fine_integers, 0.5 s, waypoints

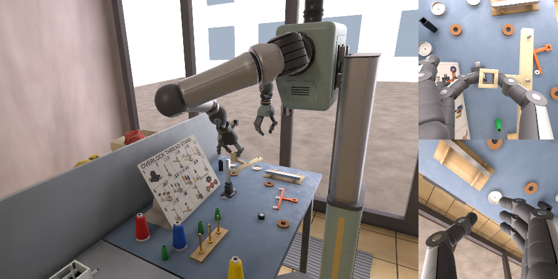R 324 -301 248, 0 1 -100, 74 68 0, 34, tips 0 -27 145, 23 25 146, 0 25 146, -23 25 146. L 358 2 227, -6 -49 -87, -98 19 -4, 21, tips 0 20 144, 23 -79 145, 0 -19 146, -23 -79 145. Base. Camera -169 1039 701, 51 -80 -33, -85 -52 -5
32371,-30144,24788,-12603,-28732,-75,3392,0,-2654,14490,2303,2496,14639,0,2508,14640,-2303,2511,14643,35834,198,22721,17246,-21111,5000,2136,0,2049,14420,2303,-7923,14488,0,-1857,14587,-2303,-7921,14490,0,0,0

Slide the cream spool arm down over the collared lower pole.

32375,-30137,24784,-12602,-28733,-74,3376,0,-2661,14485,2303,2507,14634,0,2517,14635,-2303,2432,14619,39793,301,24014,19005,-18883,5601,667,0,-205,13390,2303,-7887,14505,0,1650,12717,-2303,-7884,14507,-1,2,1
